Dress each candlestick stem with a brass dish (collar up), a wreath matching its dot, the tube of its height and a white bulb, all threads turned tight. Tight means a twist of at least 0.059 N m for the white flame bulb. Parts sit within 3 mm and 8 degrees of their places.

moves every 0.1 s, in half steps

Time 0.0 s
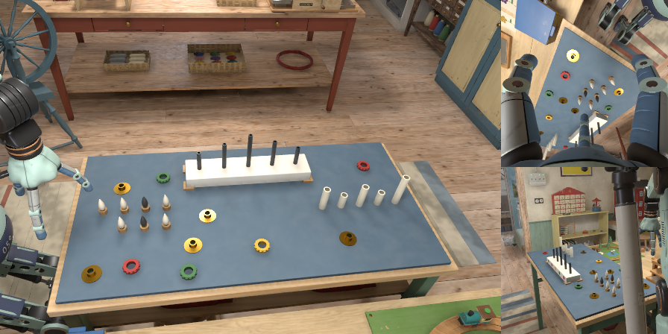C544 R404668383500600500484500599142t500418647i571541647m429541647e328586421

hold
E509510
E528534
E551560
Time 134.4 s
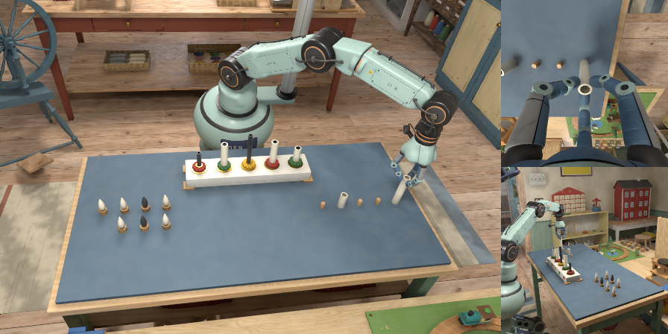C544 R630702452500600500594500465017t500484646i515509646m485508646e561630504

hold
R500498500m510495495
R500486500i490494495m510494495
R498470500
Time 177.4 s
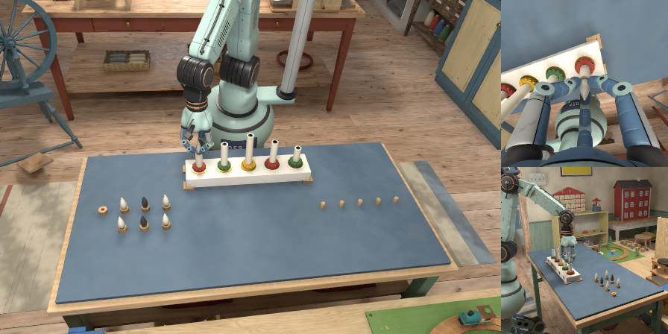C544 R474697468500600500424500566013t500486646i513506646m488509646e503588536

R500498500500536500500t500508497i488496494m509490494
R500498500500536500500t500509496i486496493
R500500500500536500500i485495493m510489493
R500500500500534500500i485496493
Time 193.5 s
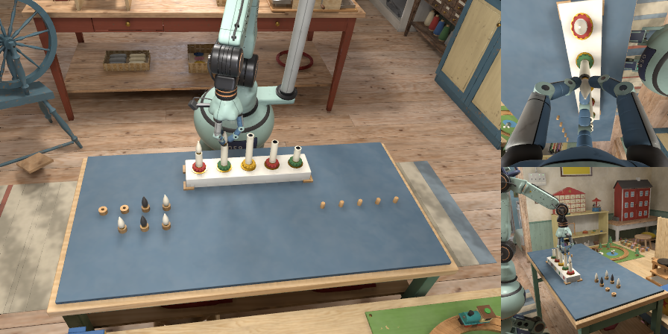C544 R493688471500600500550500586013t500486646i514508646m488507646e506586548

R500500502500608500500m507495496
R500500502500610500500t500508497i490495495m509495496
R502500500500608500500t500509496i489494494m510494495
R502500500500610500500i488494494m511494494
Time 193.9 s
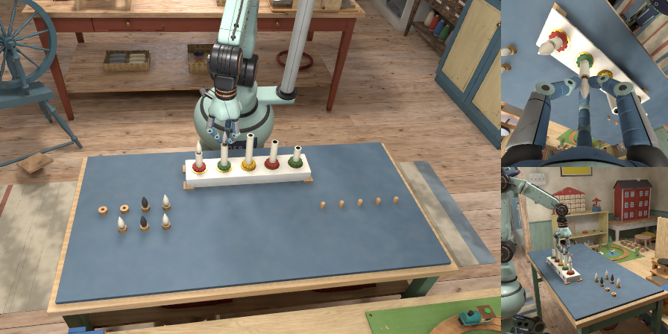C544 R493688471500600500598500521013t500486646i513507646m488507646e506586548

R502500500500610498500t500510495
R502500502500610498500m510495494
R502500500500610500500i489494494
R502500500500608500500
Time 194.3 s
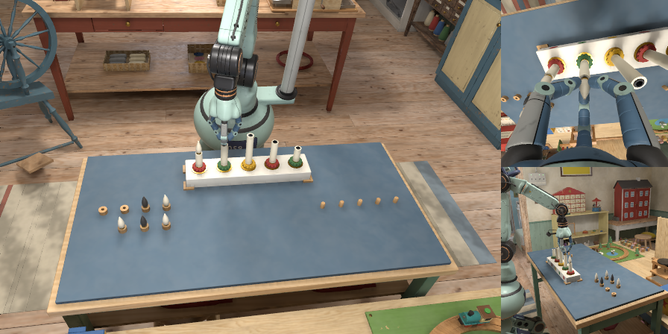C544 R493688471500600500581500442013t500486646i513507646m487506646e506586548

R502500500500610498500
R502500500500610498500
R502500500500610498500
R502500500500608500500
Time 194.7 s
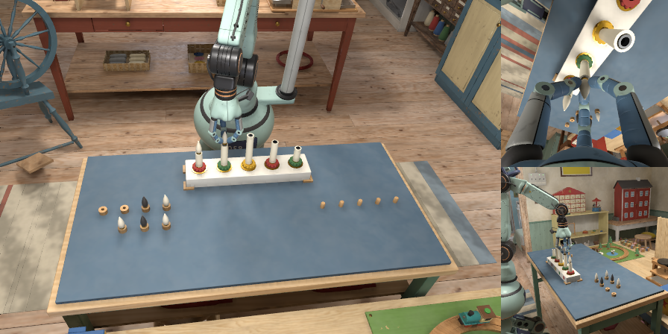C544 R493688471500600500511500401013t500486646i513508646m487507646e506586548

R502500498500610500500
R502500498500610498500
R502500498500610498500
R502500498500610500500
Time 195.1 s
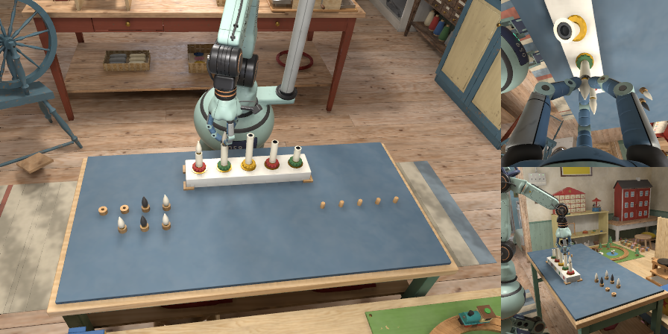C544 R493688472500600500441500419013t500486646i513508646m487507646e506586548

R502500498500610500500
R502500498500610500500
R500500498500610500500
R500500498500610500500
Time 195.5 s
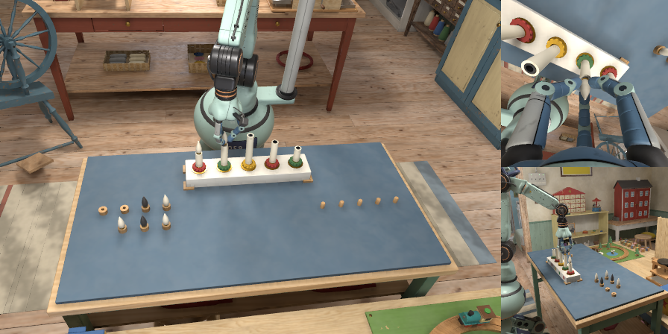C544 R493688471500600501400500499013t500486646i513508646m487507646e506586548

R500500498500612500500
R500500500500608500500
R500500500500608500500
R500500500500610500500
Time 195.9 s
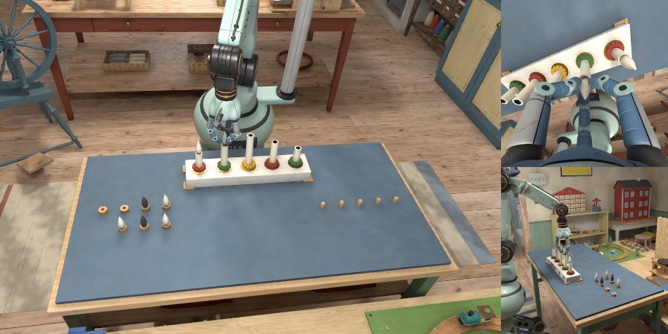C544 R493689471500600500426500567013t500486646i513508646m488507646e506586548

R500498500500610500500
R500498500500602500500t500507497i492494496m508495496
R500500500500562500500t500502499i497498499m503498499
R500500500500518500500t500499500i501501500m499501500
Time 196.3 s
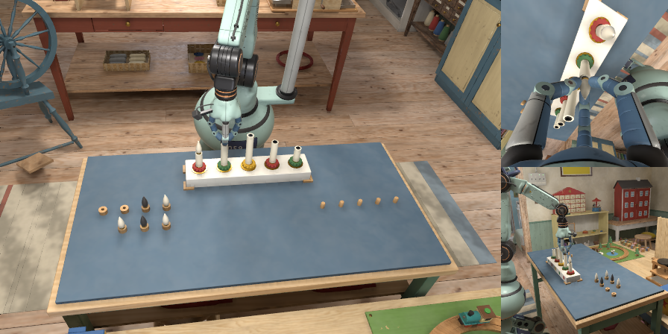C544 R493689471500600500493500600013t500486646i513508646m488507646e506586548

R500500500500490500500t500497500i502502500m497502500
R500500500500474500500t500497500i503502500
R500500500500438500500m498501500
R500500500500402500500t500498500i501500500
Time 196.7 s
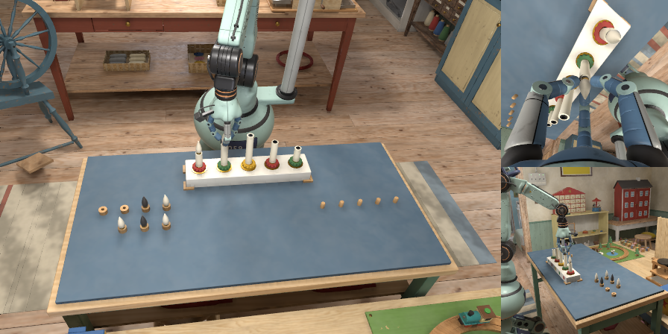C544 R493688471500600500472500596020t500483646i516510647m485509646e506586548

R500500500500388500500t500498500m499501500
R500500500500388500500m499501500
R500500500498384500500
R500500500498384500500t500499500i501500500m499501501
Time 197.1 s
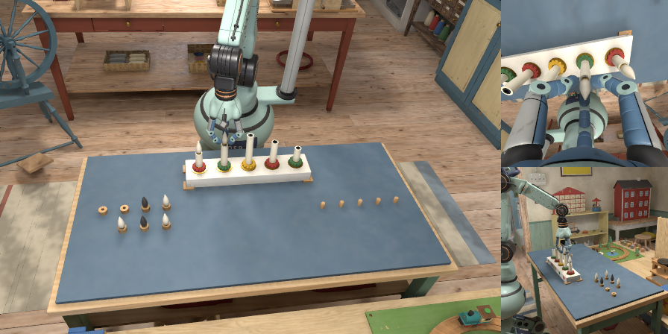C544 R493688471500600500408500540022t500481646i517510647m484510646e506586548

R500500500500386502500
R500500500500386502500
R500500500500386500500
R500500500500384500500
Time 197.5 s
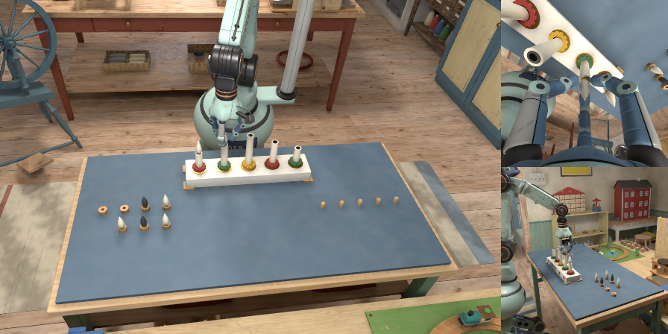C544 R493688471500600500406500466024t500480646i518510647m483510647e506586548

R500500500500382500500
R500500500500386500500
R500500500500384500500
R500500500500386500500
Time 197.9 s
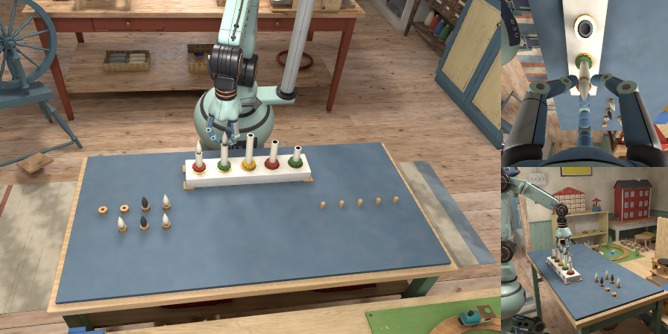C544 R493688471500600500477500403024t500480646i518510647m483510647e506586548

R500500500500386500500
R500500500500386502500
R500500500500384502500
R500500500500384500500
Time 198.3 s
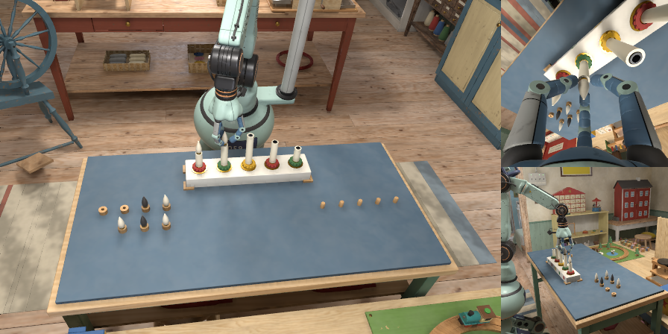C544 R493688471500600500561500420024t500480646i518510647m483510647e506586548

R500500500500386500500
R500500500500386500500
R500500500500386500500
R500500500500386500500
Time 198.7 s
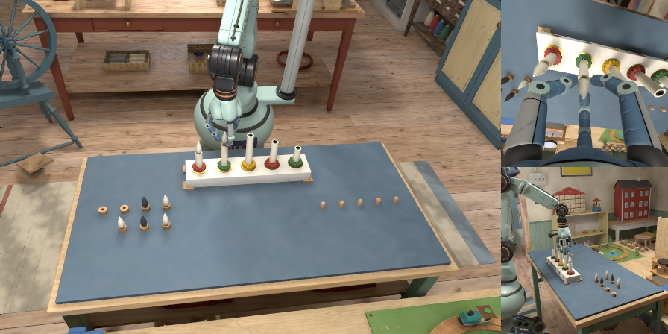C544 R493688471500600500600500495024t500480646i518510647m483510647e506586548

R500500500498384502500
R500500500498386502500
R500500500500384500500
R500500500500392500500t500505500i495498500m505497500
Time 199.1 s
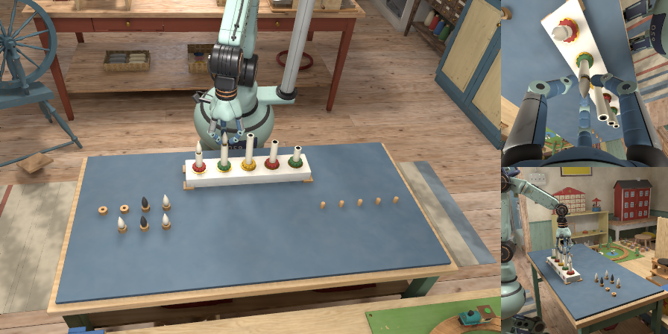C544 R493688471500600500567500574024t500480646i518510647m483510647e506586548

R500500500500424500500
R500500500500460500500t500505500i495498500m505497500
R500500500500484500500i499500500m505497500
Rt500499500m503498500
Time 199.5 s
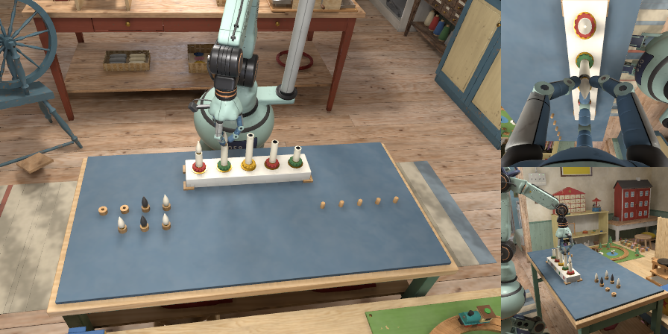C544 R493688471500600500535500594016t500484647i514509647m487508648e506586548

R500500500t500504498i494496497m505497497
Rt500508496i490493494m509495494
R498500500500508500500
R498500500500546500500t500507497i491494495
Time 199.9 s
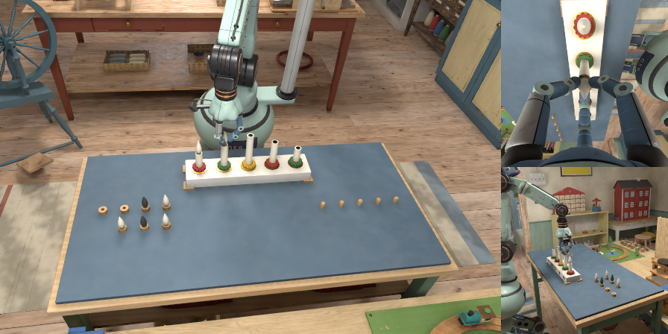C544 R493689471500600500541500591013t500485646i513508646m488507647e506586548

R500500500500588500500
R500500500500608500500i491494495m509494495
R500500500500612500500t500508496i490493494m510494494
R500500500500612500500t500509496i488492494m511493493
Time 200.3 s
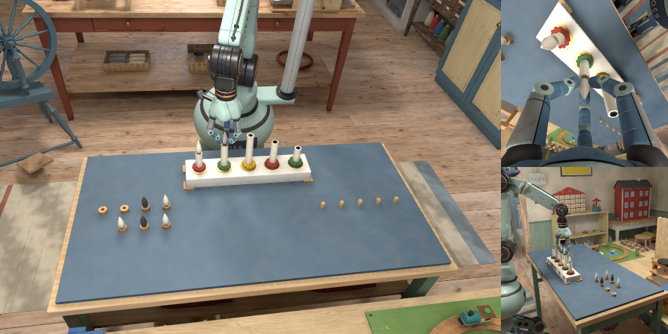C544 R493689471500600500594500533013t500485646i513508646m489507646e506586548

R500500500500610500500m512493493
R500498502500610498500
R500498502500612498500
R500500502500612500500t500510495
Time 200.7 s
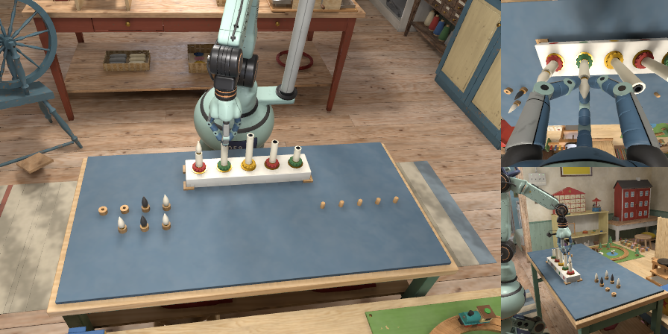C544 R493689471500600500588500452013t500485646i513508646m488507646e506586548

R500500502500610500500
R500500502500610498500
R502500500500612498500
R502498500502610498500
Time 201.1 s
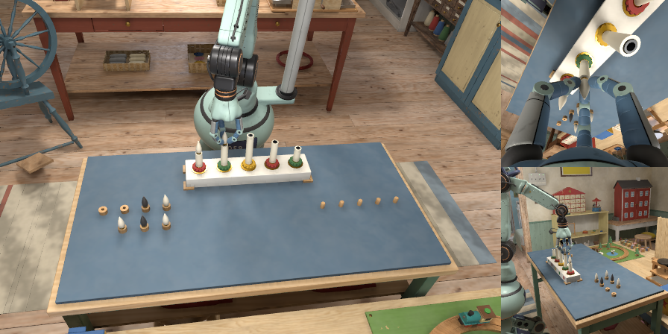C544 R493689471500600500522500402013t500485646i512508646m488507646e506586548

R502498500500610498500
R502500500500612500500
R502500500500610500500
R502498500500608500500
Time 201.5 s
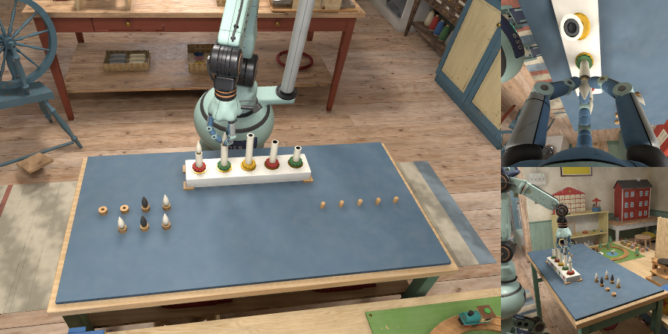C544 R493689471500600500442500419013t500485646i513508647m488507646e506586548

R502498500500610498500
R502500500500610498500
R502500498500612500500
R502498498500612500500
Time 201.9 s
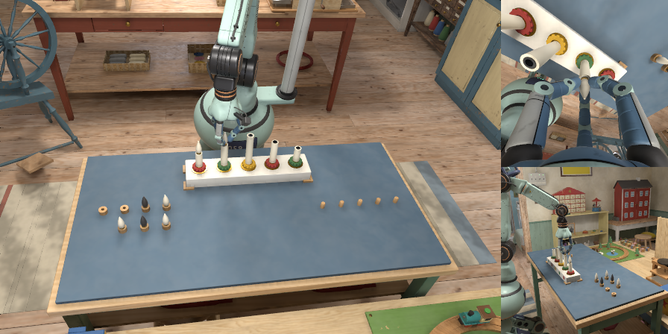C544 R493689472500600500402500479013t500485646i513508647m488507646e506586547

R502498498500612500500
R502500498500610500500
R502500498498610500500
R500498498498610500500
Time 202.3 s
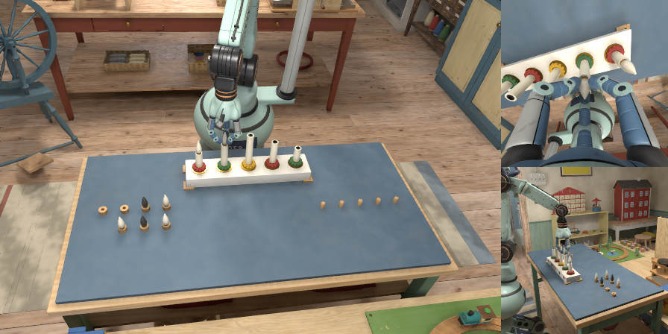C544 R493689472500600500419500559013t500485646i513508647m489507646e506586548

R500498498500612498500
R500500498500612498500
R500500498500602500500t500507497i491494495m509494495
R500498498500560500500t500502499i497498498m503498498
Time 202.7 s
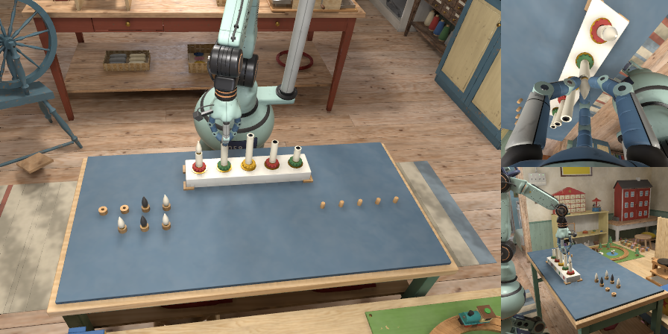C544 R493689471500600500494500600013t500485646i513508647m489507646e506586548

R500498498500518500500t500499500i501501500m499501500
R500500500500492500500t500497500i503501500m497501500
R500500500500474500500t500496500i503501500m497501500
R500500500500440500500
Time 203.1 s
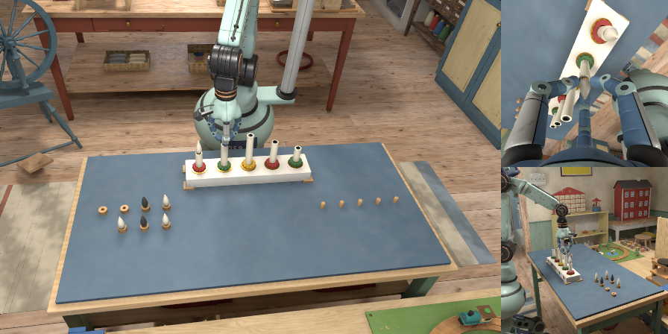C544 R493689471500600500481500598020t500482646i516509647m486509647e506586548

R500500500500408500500t500499500i502501500m497502500
R500500500500394502500
R500500500500392502500t500499500m498501500
R500500500500390500500
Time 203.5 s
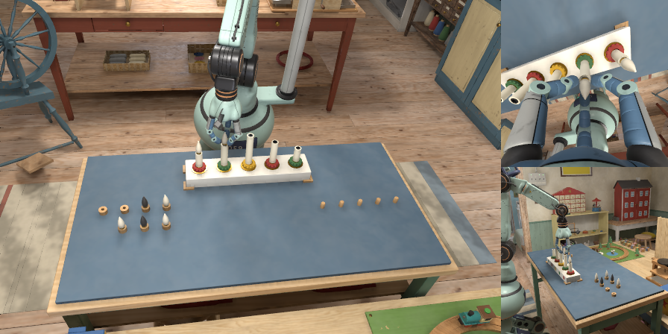C544 R493689471499600500423499564023t500481646i517510647m483510647e506586548

R500500500500390500500
R500500500500392500500
R500500500500392500500
R500500500500392500500
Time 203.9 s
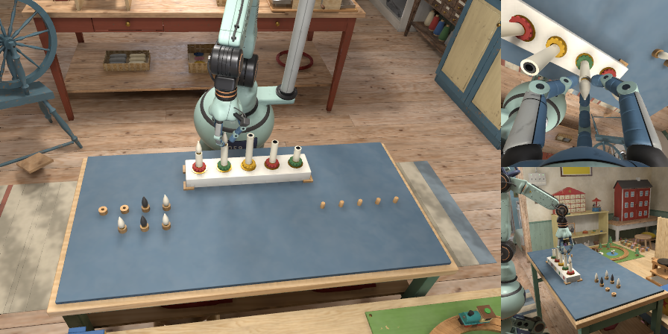C544 R493689471500600500403500475024t500480646i517510647m483510647e506586548

R500500500500392500500
R500500500500390500500
R498500500500390500500
R498500500500390500500
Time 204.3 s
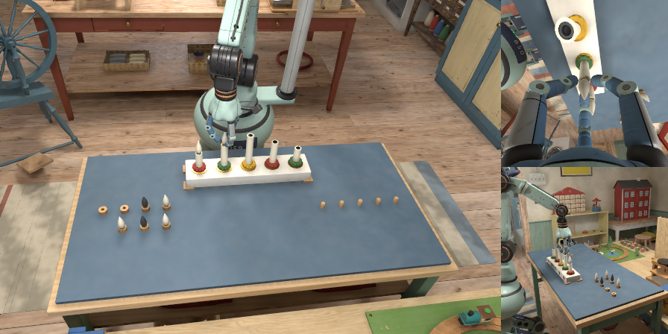C544 R493689471500600500453500412024t500480646i517510647m483510647e506586548

R500500500500392500500
R500500500500392502500
R500500500500390502500
R500500500500392500500
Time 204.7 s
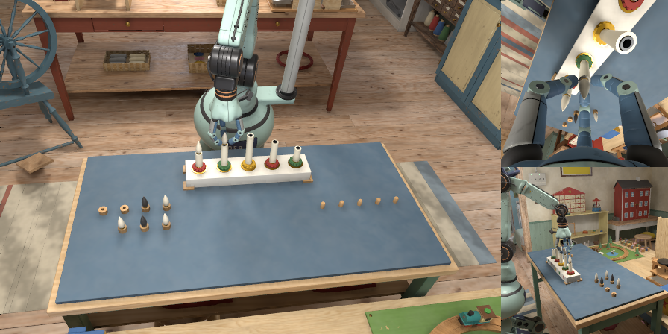C544 R493689471500600500534500406024t500480646i517510647m483510647e506586548

R500500500500398500500t500504501i495497500m505497500
R500500500500428500500
R502500500500462500500t500505500i495497500
R500500500500484500500t500506500i495497500m505497500
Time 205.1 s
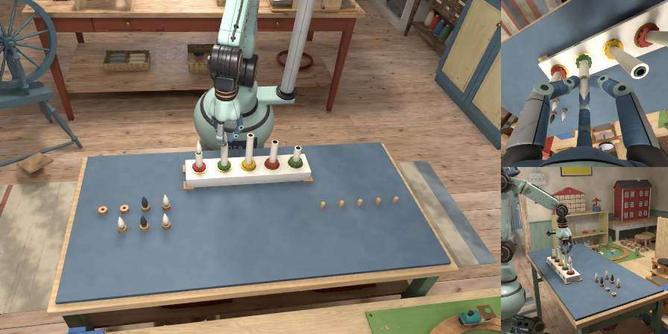C544 R493689471500600500573500431016t500484647i513508647m486508647e506586548

R500500500t500502499i498499499m502499499
Rt500505497i494496496m507496496
Rt500509495i489493493m512494493
R500500500500506500500t500511495i487492492m514493492
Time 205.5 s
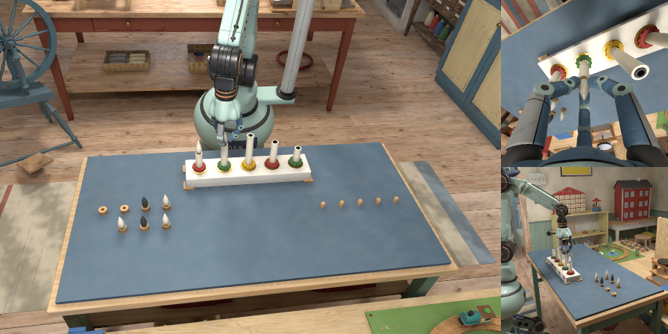C544 R493689471500600500573500431013t500485647i512507647m487507647e506586548

R500500500500542500500
R500500500500582500500m513493493
R500500500500598500500
R500500500500600500500
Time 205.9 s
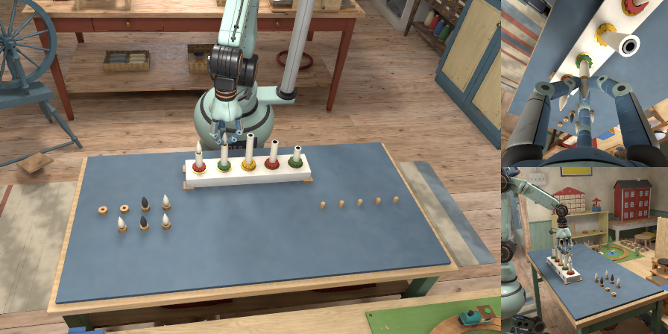C544 R493689471500600500521500402013t500485647i512507646m488508647e506586548

R500500500500602500500
R500500500500602498500
R500500500500602498500
R500500500500600500500
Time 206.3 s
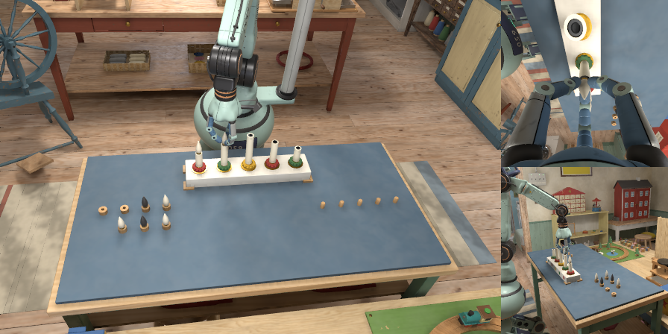C544 R493689471500600500446500416013t500485647i512507646m488508647e506586547

R502500500500600500500
R502500500500596500500
R500500500500576500500
R500500500500550500500
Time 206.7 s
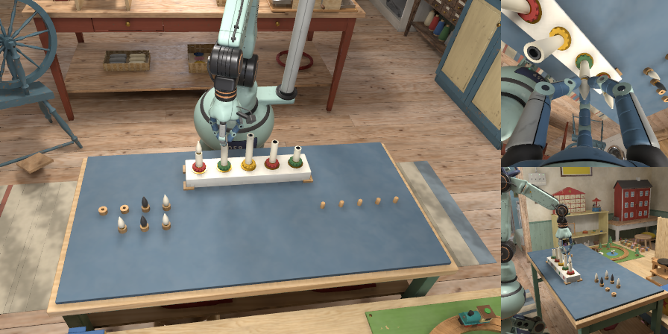C544 R493689471500600500407500463013t500485647i512507646m488508647e505586547

R500500500500538500500t500508496i489495494m510493494
R500500500500536500500t500506497i491496495m508494495
R502500500500536500500
R502500500500536500500
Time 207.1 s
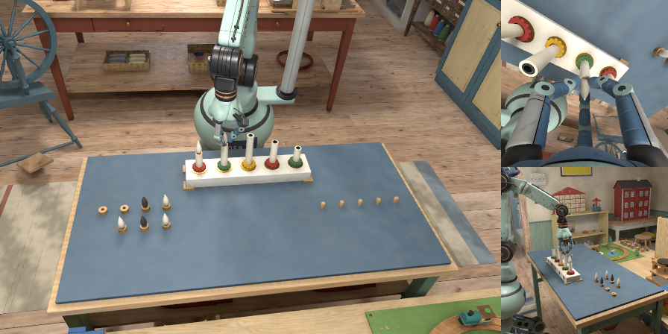C544 R493689471500600500401500487013t500485646i512508646m487508647e505586547

R500498500500536500500
R500498500500536500500i490495495m510493495
R500500500498536500500
R500500500498536500500
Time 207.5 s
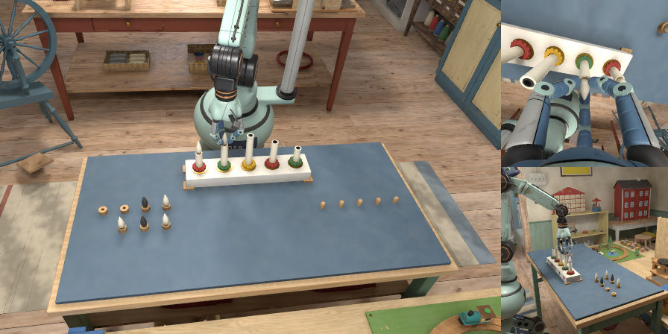C544 R493689471500600500401500515013t500485646i512508646m487508647e506586548

R500498500500536498500
R500498500500536498500i491496495m508494495
R502500500500536500500
R502500500500536500500
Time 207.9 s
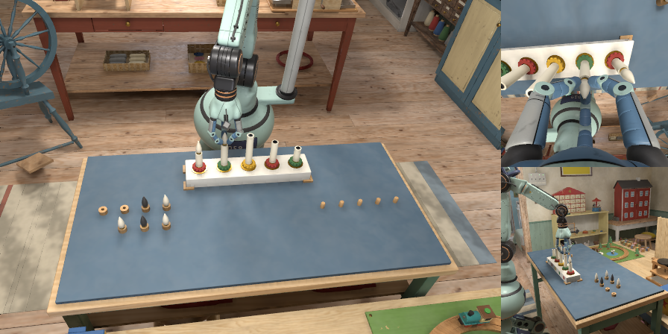C544 R493689471500600500411500545013t500485646i514507646m489509646e506586548

R500498498500536500500
R500498498500536500500t500507497i487496495m508491495
R500498498500536500500i488497495m507490495
R500498500500534500500i486497494m508489494
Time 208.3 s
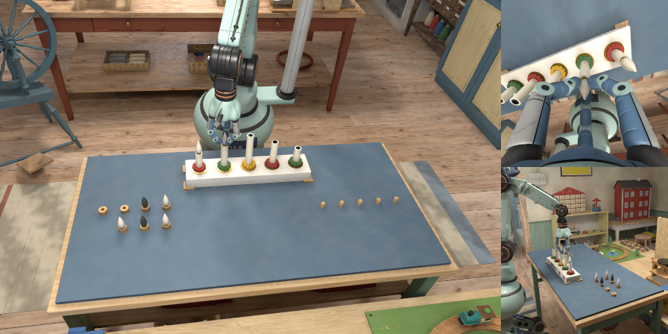C544 R493689471500600500424500565013t500486646i513506647m489510646e506586548

R500500500500526500500t500508496i485497493m509488493
R502500500500516500500t500509496m510487493
R502498500500512500500i485498493
R500498500500512500500m509486493
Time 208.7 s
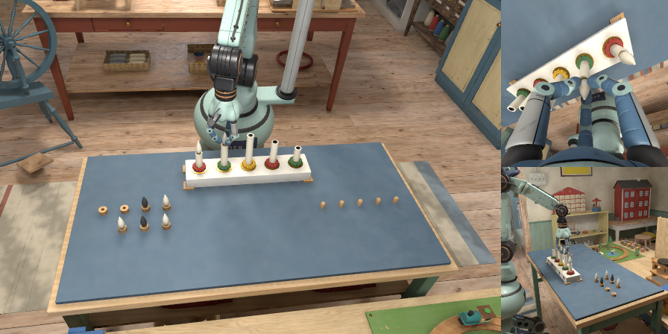C544 R493689471500600500435500576013t500486646i513506646m489510646e506586548

R500500500500512500500
R500500500500500500500
Ri484499493m508485493
hold
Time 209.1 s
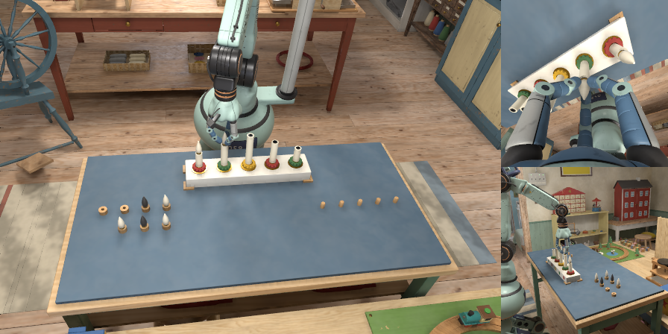C544 R493689471500600500436500577014t500485646i513506646m489510647e506586548

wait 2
Rt500508496i488497494m510489493
Rt500504498i494500497m504494497
Rt500499500i500501500m499500500
Rt500497500i502502500m497501500
Rt500496500i503502500m496502500
Rt500493500i506504500m494502500
Rt500495500i505504500m495501500
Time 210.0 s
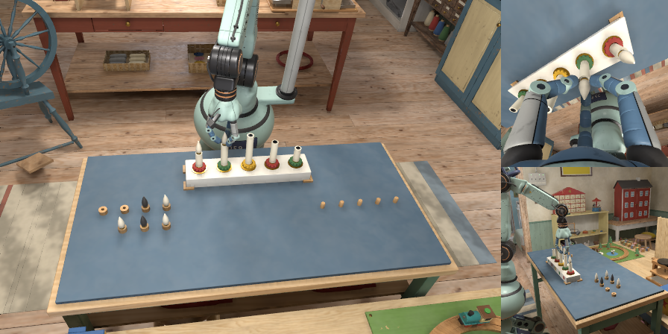C544 R493689471500600500437500577024t500479647i517509646m484512647e506586548

Ri503503500m496500500
Rm498499500
R500484500
R500460500t500498500i502502500m497501500
